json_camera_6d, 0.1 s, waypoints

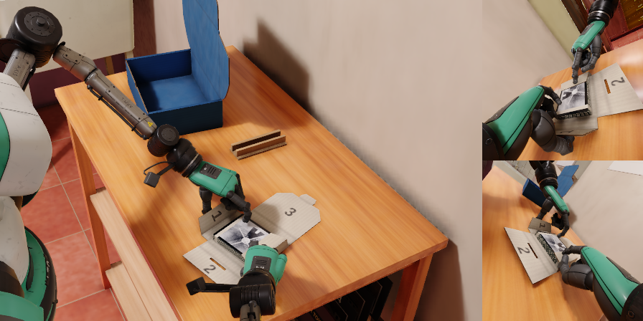R 32 232 1189, 6 50 87, 16 -86 48, 0, tips 33 78 94, 29 110 121, 5 40 64, -10 38 59, -22 37 54. L -24 127 1293, 27 82 51, -89 0 46, 41, tips 15 -8 117, 15 -85 118, 6 -44 74, -10 -40 66, -22 -39 60. Camera 924, 0 -78 -62
{"right": {"position": [0.032, 0.232, 1.189], "rotation": [-0.985, -0.113, 0.132, 0.163, -0.861, 0.482], "gripper": 0.000, "thumb": [0.033, 0.078, 0.094], "index": [0.029, 0.110, 0.121], "middle": [0.005, 0.040, 0.064], "ring": [-0.010, 0.038, 0.059], "little": [-0.022, 0.037, 0.054]}, "left": {"position": [-0.024, 0.127, 1.293], "rotation": [-0.372, 0.574, -0.730, -0.890, 0.005, 0.457], "gripper": 0.041, "thumb": [0.015, -0.008, 0.117], "index": [0.015, -0.085, 0.118], "middle": [0.006, -0.044, 0.074], "ring": [-0.010, -0.040, 0.066], "little": [-0.022, -0.039, 0.060]}}

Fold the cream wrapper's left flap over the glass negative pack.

{"right": {"position": [0.032, 0.242, 1.193], "rotation": [-0.985, -0.112, 0.133, 0.165, -0.840, 0.517], "gripper": 0.000, "thumb": [0.033, 0.078, 0.094], "index": [0.028, 0.093, 0.126], "middle": [0.005, 0.040, 0.064], "ring": [-0.010, 0.038, 0.058], "little": [-0.022, 0.037, 0.054]}, "left": {"position": [-0.017, 0.123, 1.284], "rotation": [-0.375, 0.570, -0.731, -0.888, 0.005, 0.460], "gripper": 0.041, "thumb": [0.015, -0.008, 0.117], "index": [0.015, -0.085, 0.118], "middle": [0.006, -0.044, 0.074], "ring": [-0.010, -0.040, 0.067], "little": [-0.021, -0.039, 0.060]}}
